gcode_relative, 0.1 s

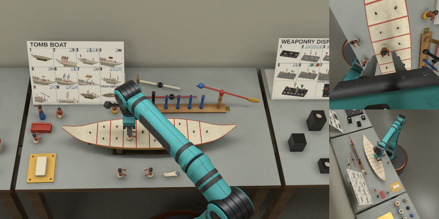R 424 177 173, 1 -1 -100, 98 -18 1, 42. Camera -588 331 1696, 57 -17 -81, -22 -97 5

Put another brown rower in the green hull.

G91 G1 X-8.5 Y4.2 Z1.0 A0.0 B0.0 C0.2 S52.0
